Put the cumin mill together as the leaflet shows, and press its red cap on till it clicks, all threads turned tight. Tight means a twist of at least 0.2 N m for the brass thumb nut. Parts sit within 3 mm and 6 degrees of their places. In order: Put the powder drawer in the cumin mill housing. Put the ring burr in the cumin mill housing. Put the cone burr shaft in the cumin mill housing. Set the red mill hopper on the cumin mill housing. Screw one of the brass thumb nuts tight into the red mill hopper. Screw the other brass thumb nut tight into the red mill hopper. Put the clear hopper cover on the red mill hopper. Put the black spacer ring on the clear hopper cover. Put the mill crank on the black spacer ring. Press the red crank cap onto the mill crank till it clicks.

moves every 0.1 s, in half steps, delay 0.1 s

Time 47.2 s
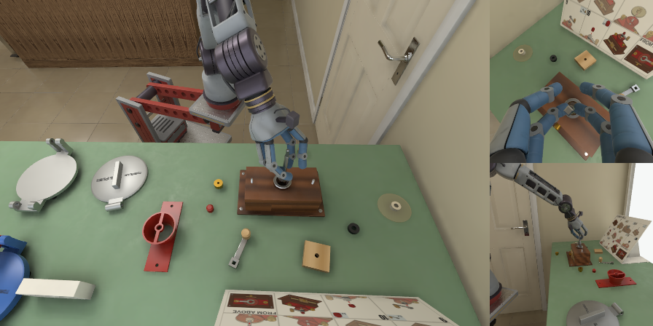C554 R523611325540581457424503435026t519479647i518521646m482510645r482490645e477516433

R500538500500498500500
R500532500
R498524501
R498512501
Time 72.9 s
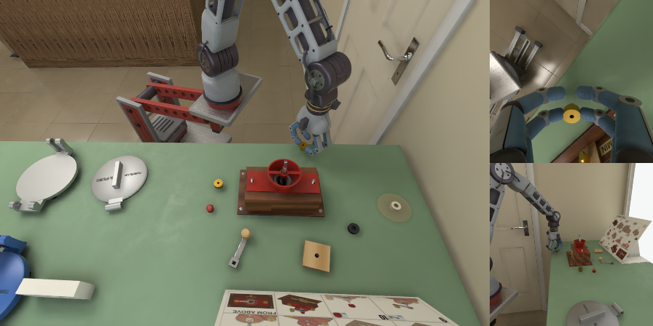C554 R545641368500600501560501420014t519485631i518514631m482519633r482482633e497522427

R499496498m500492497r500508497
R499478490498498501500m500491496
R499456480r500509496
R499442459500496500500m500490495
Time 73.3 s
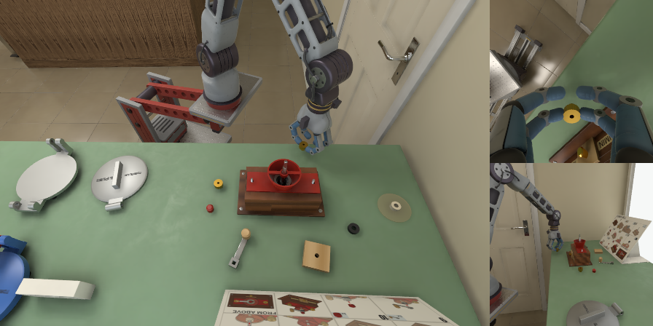C554 R545636366499600500560500420014t519485631i518515631m482518633r482482633e496521428

R498436439500494500500r500510495
R497440423500492500500m500489495
R496444416500492500500m500489494r500511494
R496454409501494502500
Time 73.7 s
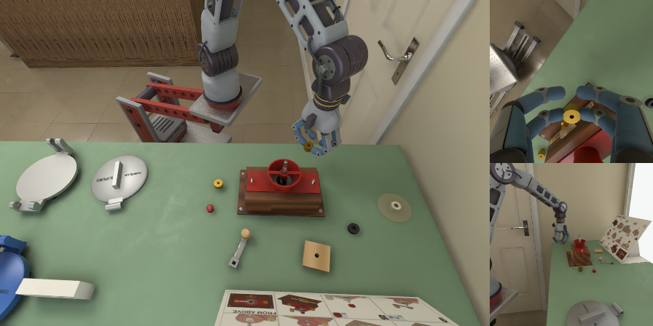C554 R545623351500600500564500423014t519485631i518515631m482518632r482482632e496523423

R497462408500494500500m500488494r500511494
R498476412500494500500m500488494r500512494
R498490420500494500500m500487493r500512493
R500508448r500513493
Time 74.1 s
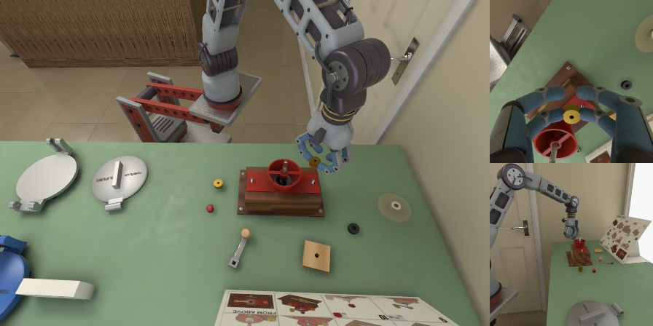C554 R544618333500600501568501426014t519485631i518515631m482518632r482482632e499530411

R499518474m500486493
R501516492m500486493
R500512497m500486492r500514493
R500504500m500485492r500514492
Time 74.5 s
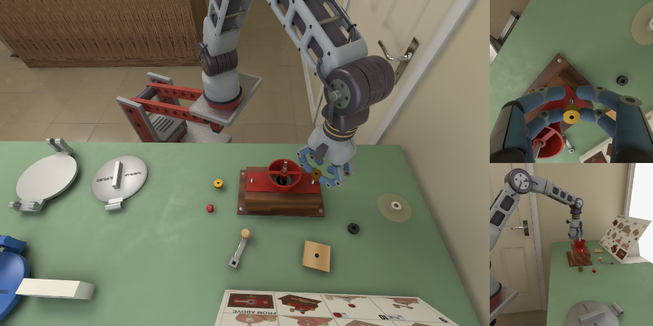C554 R544621329500600501568501427014t519485631i518515631m482518631r482482631e500532408

Rr500515492
R500500500m500485492
Rm500484492
Rm500484491r500516491
Rm500483491
Rr500517491
Rm500483490
R500500500m500482490r500517490
R501506502497500500500r500518490
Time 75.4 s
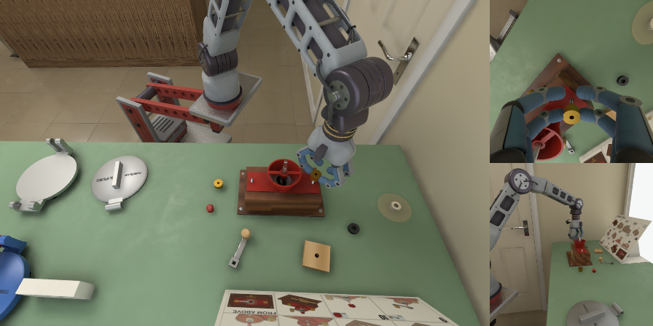C554 R544621329500600501568501427014t519485631i518515631m482518631r482482631e499532408

R501510504496500498500
R500512503m500481489r500518489
R500512500r500519489
R502516499498500501500m500480489
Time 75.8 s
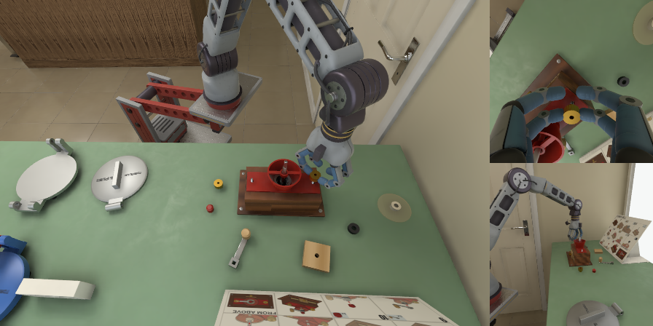C554 R544624330500600499568499427014t519485631i518515631m482518631r482482631e499531409

R500514500498502501500
R502510499500516500500m500480488r500520488
R502504496500534500500m500479488
R503500492499558498500
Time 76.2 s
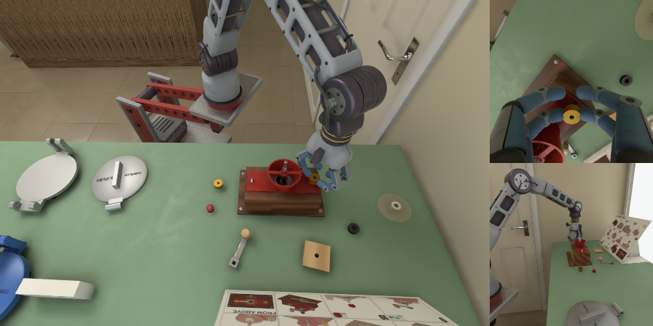C554 R545626329500600499559499419014t519485631i518515631m482518631r482482631e500532408

R505498488500578497500m500478487r500521488
R504498486500586497500
R502500487500580500500
R501500492500552500500r500522487
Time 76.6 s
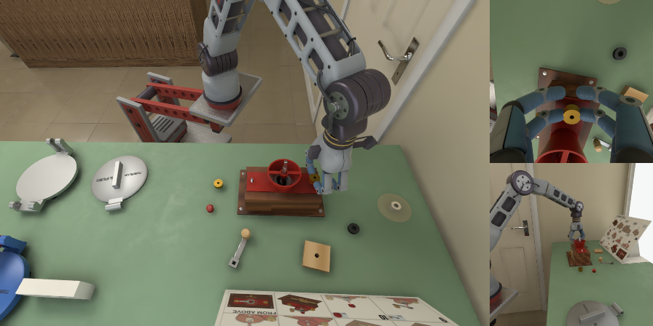C554 R545626327500600499505499400014t519485631i518515631m482518631r482482631e501534406

Rm500477486
hold
Rr500523487
Rt500498500i500503500m500478486r500521487
Rt500494500i500506500m500482487r500517488
Rt500494500i500506500m500483487r500516488
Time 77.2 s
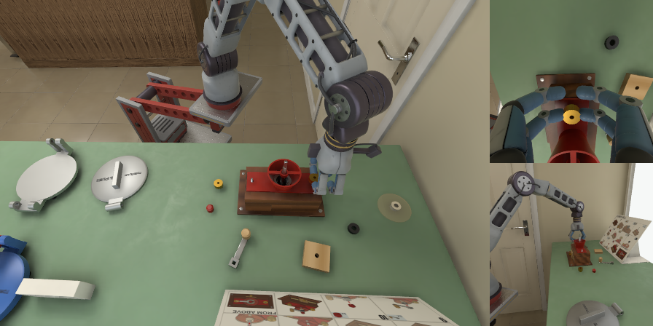C554 R545626326500600499496499400016t519484631i518516631m482518631r482482631e501534405

Rm500484487r500515488
R503498500m500485488r500514489
R521498500i500501500m500486489
R538498504r500513491
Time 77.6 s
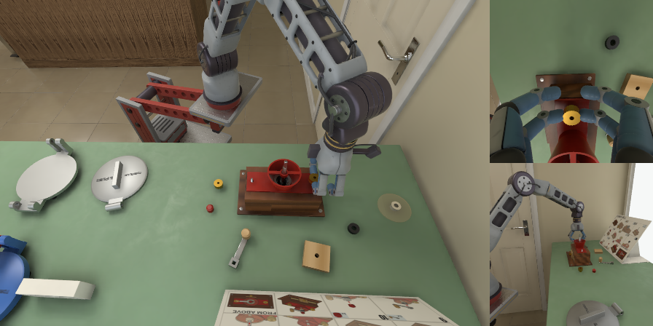C554 R546626326500600499496499400026t519479631i518521631m482518629r482482629e502535405

R517500525m500487491
R473502542m500491494r500506496
R442500515m500500501r500490507
R440506470m500503503r500487509
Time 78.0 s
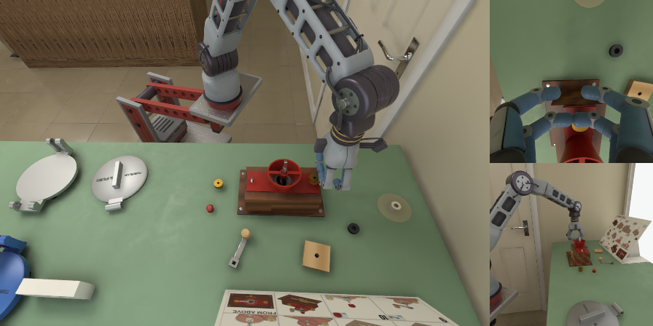C554 R546625331500600498497498400027t519479631i518521631m482507620r482492622e500531409

R483506443m500506505r500488507
R528504444m500511509
R554504486m500511508
R562508526m500509506
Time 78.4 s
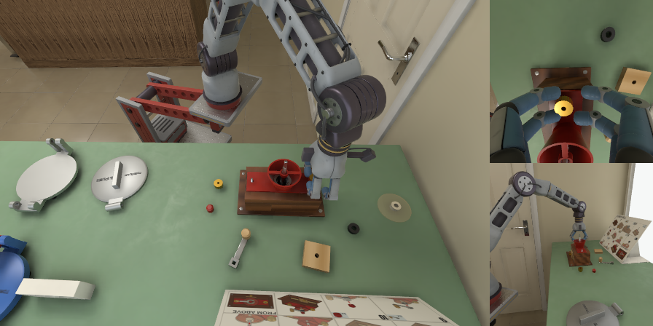C554 R544626322500600500496500400027t519479631i518521631m482514627r482466633e502537403

R517502554r500513497
R470500554m500503501r500504499
R444498514r500501500
R440502473m500491497
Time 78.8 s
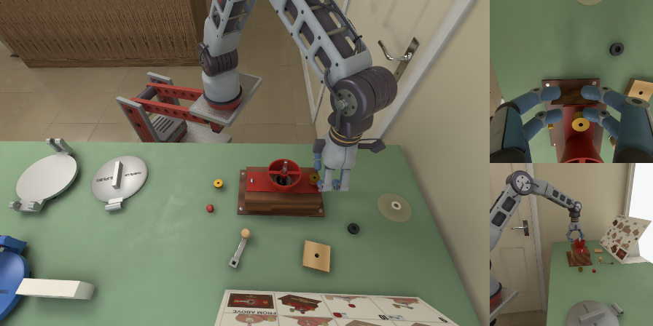C554 R547626331500600498497498400027t519478631i518521631m482535634r482479630e500532409

R481500448m500485495
R530500446m500495498
R554504486m500499500
R559506526
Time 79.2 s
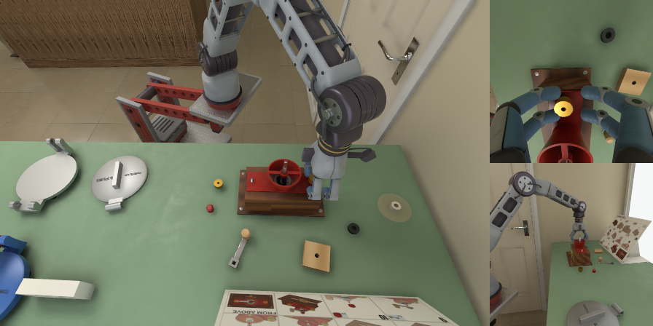C554 R544626322500600500496500400027t519479631i518521631m482520630r482466633e502537403

R517502554r500513497
R470500554r500505499
R446496514r500501500
R442502473
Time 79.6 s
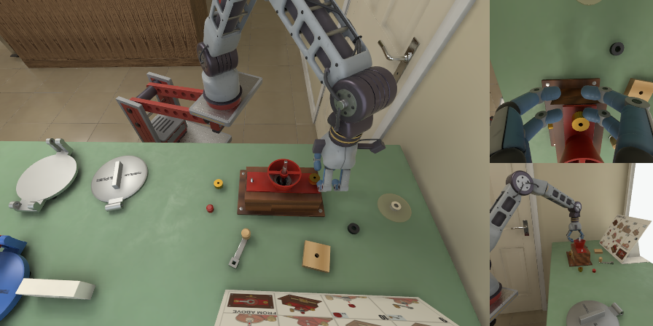C554 R547626331500600498497498400027t519478631i518521631m482535634r482480630e500532409

R481502448m500485495r500499500
R527500445m500495498
R554502486m500499500
R560504527m500501501
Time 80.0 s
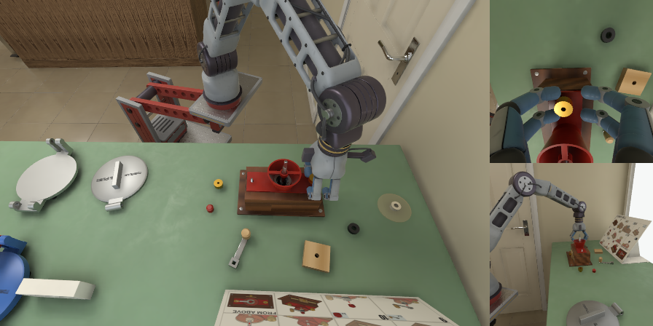C554 R544626322500600500496500400027t519479631i518521631m482520630r482466633e502537403

R517502554r500514497
R470500554r500505499
R445498513r500501500
R441502471m500491497
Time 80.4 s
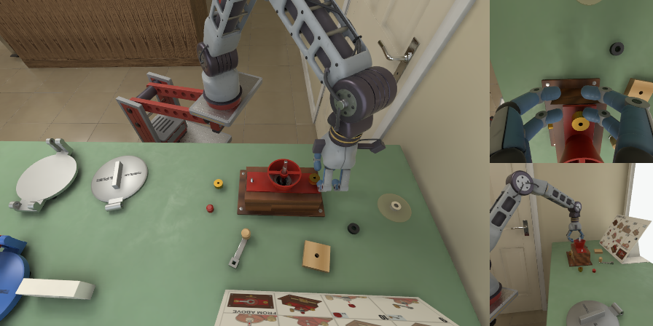C554 R547626331500600498497498400027t519478631i518521631m482535634r482480631e500532409

R481502448m500485495r500499500
R528500447m500495498
R555502487m500499500
R560504527m500501501
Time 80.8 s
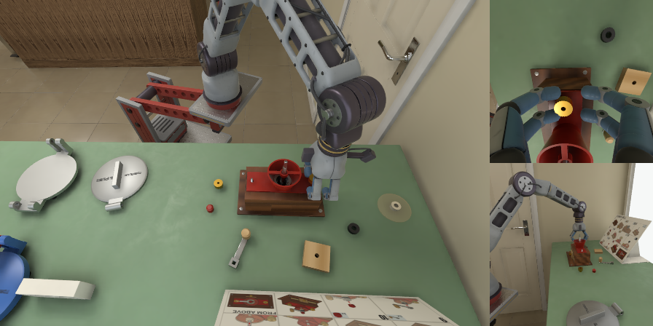C554 R544626322500600500496500400027t519479631i518521631m482520630r482466633e502537403

R517502554r500513497
R470502554r500505499
R446498514r500501500
R441502471
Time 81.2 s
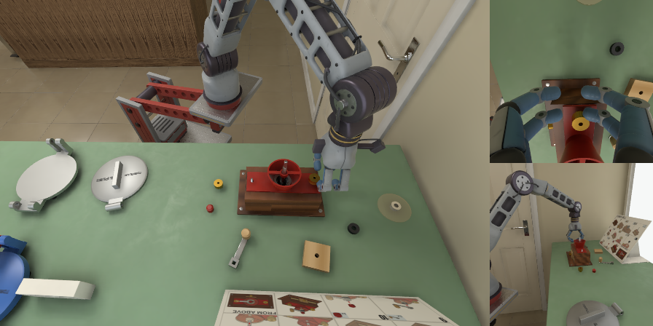C554 R547626331500600498497498400027t519478631i518521631m482535634r482480631e500532409

R480502446m500485495r500499500
R528498447m500494498
R555502487m500499500
R560504527
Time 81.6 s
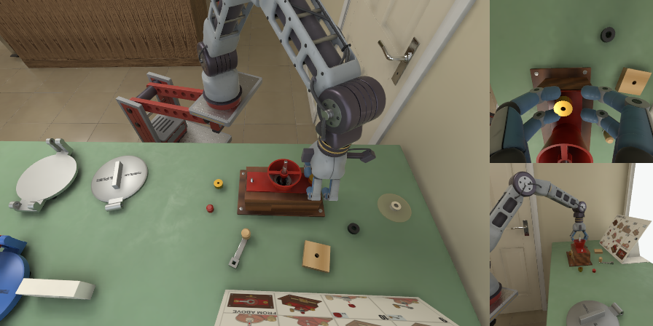C554 R544626322500600500496500400027t519479631i518521631m482520630r482467633e502537403

R517502554r500513497
R470500554m500501500r500505499
R446498514r500501500
R441502471m500490497
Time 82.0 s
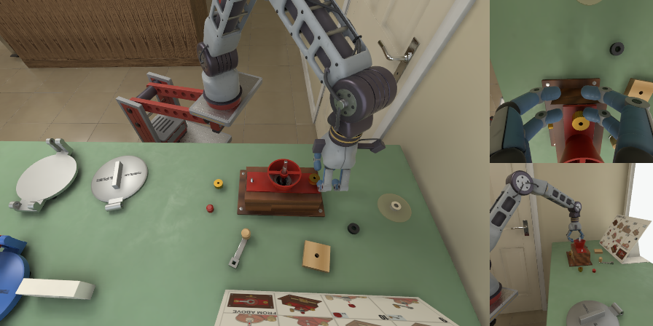C554 R546626331500600498497498400027t519478631i518521631m482535634r482480631e500532409

R483502446m500485495
R528500447m500495498
R554502486m500499500
R559504526m500501501r500509498
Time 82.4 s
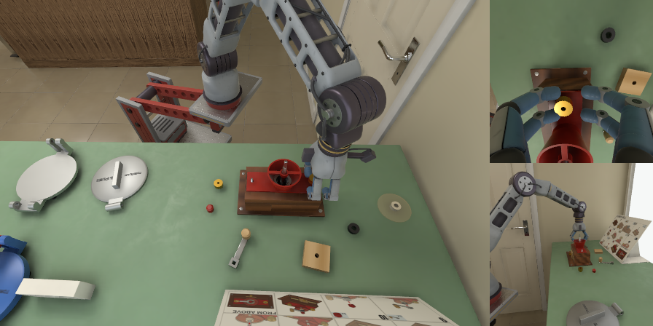C554 R544626322500600500496500400027t519479631i518521631m482520630r482467633e502537403

R517502554r500513496
R470500554r500505499
R446498514r500501500
R442502473m500490497
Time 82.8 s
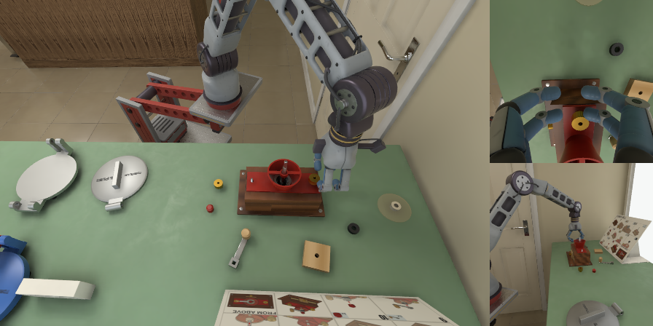C554 R546626331500600498497498400027t519478631i518521631m482535634r482480630e500532409

R481502448m500485495r500499500
R527500445m500494498
R554502486m500499500
R561504522
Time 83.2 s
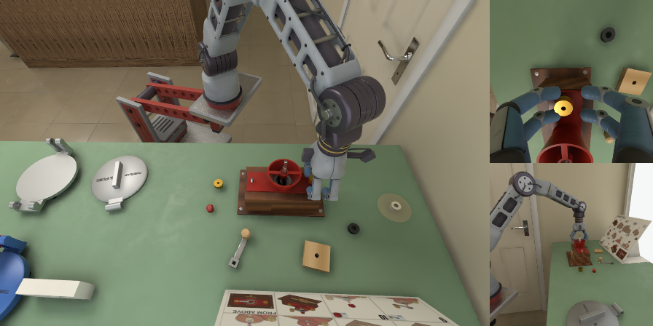C554 R544626322500600500496500400027t519479631i518521631m482520630r482466633e502537403

R516502528m500502501r500514497
R473500515r500505499
R469498503r500501500
Rr500499500
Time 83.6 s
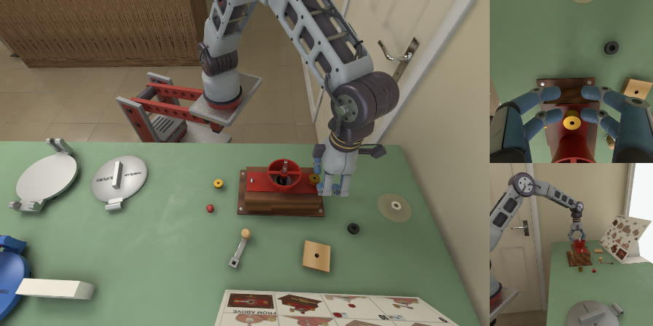C554 R546626326500600499496499400027t519478631i518521631m482521631r482480631e501534405

hold
hold
R521500500
R537500503
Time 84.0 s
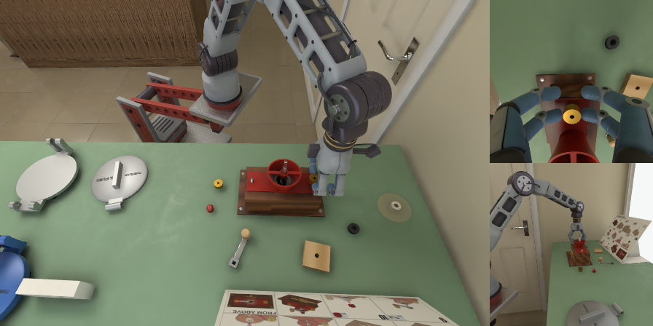C554 R547626326500600499496499400027t519479631i518521631m482522631r482479631e502535405

R513502521
R471500533
R448498510
R446502478m500492497
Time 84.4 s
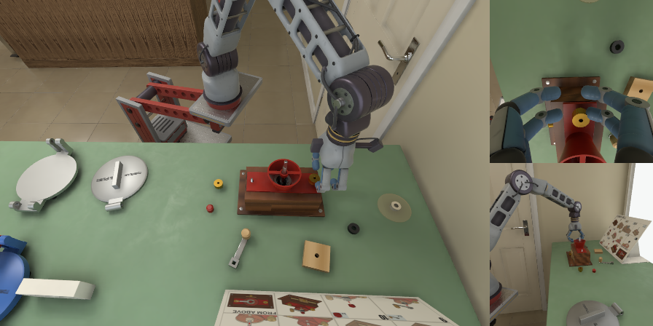C554 R544626330500600499497499400027t519479631i518521631m482531633r482479631e500532408

R483502456m500488496
R527500455m500495499
R551502488m500499500
R552504521
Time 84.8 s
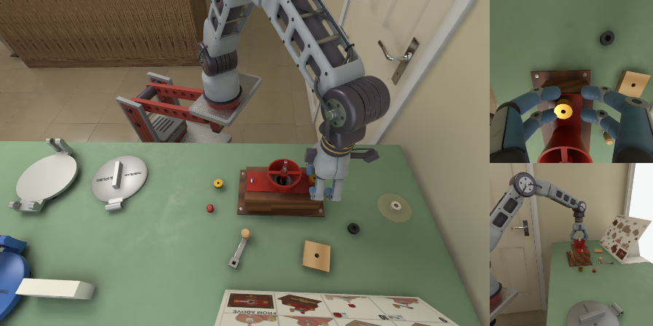C554 R546626323500600499496500400027t519479631i518521631m482520630r482471633e502536403

R514500544r500510498
R473500545m500501500r500503499
R449498512
R448502479m500492498
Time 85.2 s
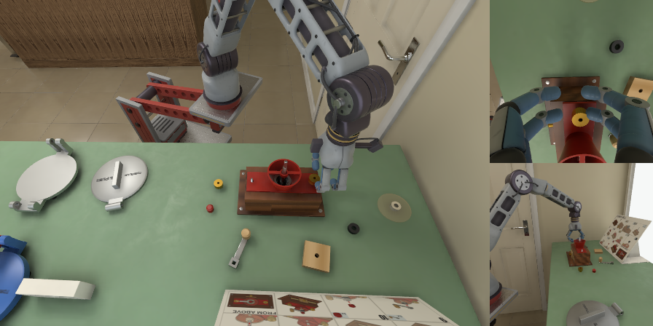C554 R544626329500600498497498400027t519479631i518521631m482531633r482479630e500532408

R483500456m500488497
R527500455m500496499
R551504488m500499500
R554504522m500501500
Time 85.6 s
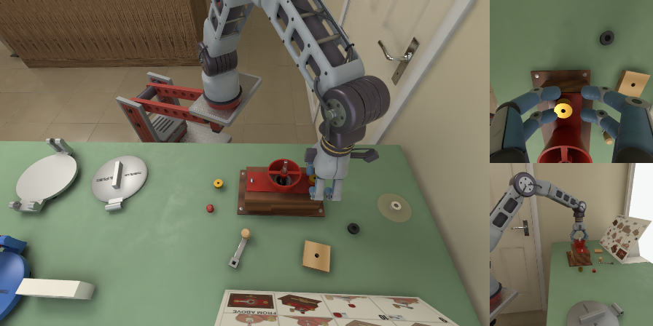C554 R546626323500600499496499400027t519479631i518521631m482520630r482471632e502536403

R514502544r500510498
R473500545r500503499
R449498512
R448502479m500492498r500499500
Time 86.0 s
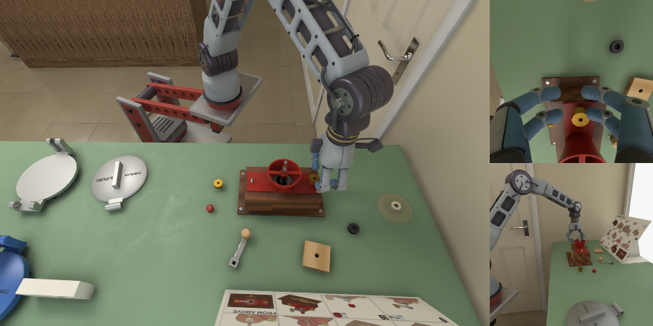C554 R544626329500600498497498400027t519479631i518521631m482531633r482479630e500532408

R483502456m500488497
R526500454m500496499
R551502488m500499500
R554502522m500501500r500508499
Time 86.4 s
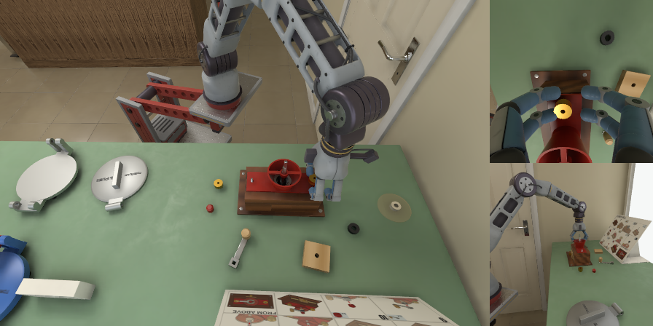C554 R546626323500600499496499400027t519479631i518521631m482521631r482470633e502536403

R517500544r500511497
R473500545r500504499
R448498513r500501500
R445502479m500492498r500499501
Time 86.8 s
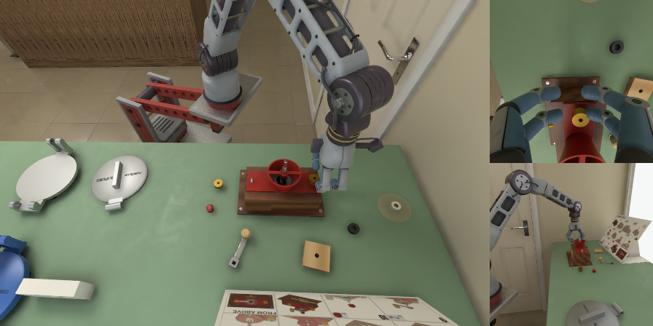C554 R545626330500600498497498400027t519479631i518521631m482532633r482479630e500532408

R483500456m500487496r500499500
R527500455500500500500m500495499
R552502493500488500500m500499500
R556502526499478498500
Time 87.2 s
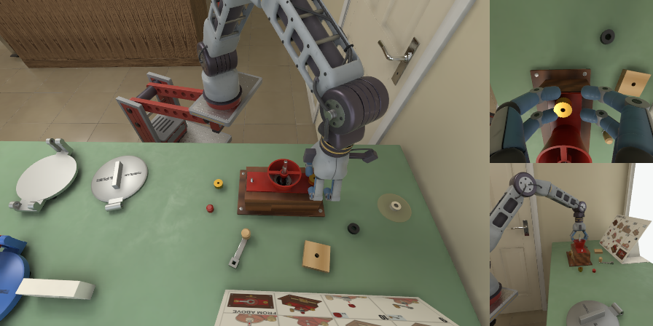C554 R546626324500600499500499400027t519479631i518521631m482520630r482470633e502536403

R518502530498470501500m500501500r500511497
R473500515498464501500m500501500r500504499
R470498505500462500500r500501500
R485500505500464500500
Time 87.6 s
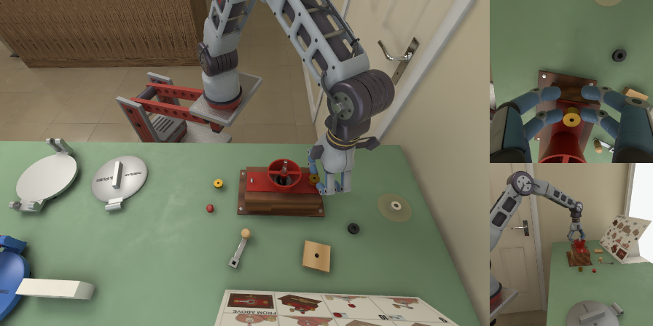C554 R545626328500600498524498403027t519479631i518521631m482521631r482479630e501533407

R498502504500478500500
R500500503500492500500
hold
hold
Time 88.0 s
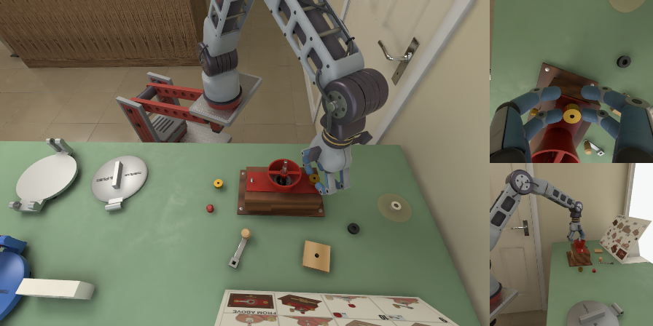C554 R545626328500600498534498406027t519479631i518521631m482521631r482479630e500533407

Rt500502500i500498500m500498500r500501500
Rt500505500i500495500m500495500r500505500
Ri500495500
Rt500504500i500495500m500501500r500502500
Rt500503500i500495500r500499500
Ri500495500
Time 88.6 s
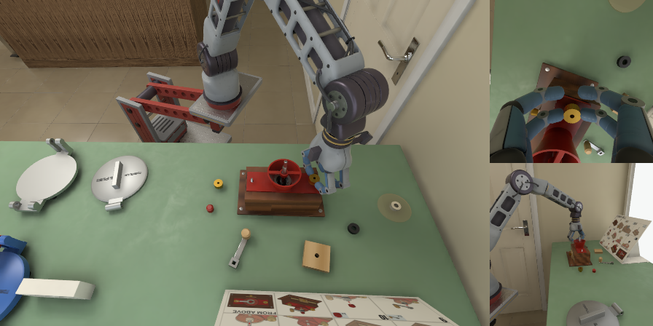C554 R545626328500600498534498406016t519484631i518516631m482521631r482481631e500533407

Rt500503500
Rt500503500m500499500
Rt500502498i500495497m500493497r500507497
Rt500506494i500487491m500485492r500515492
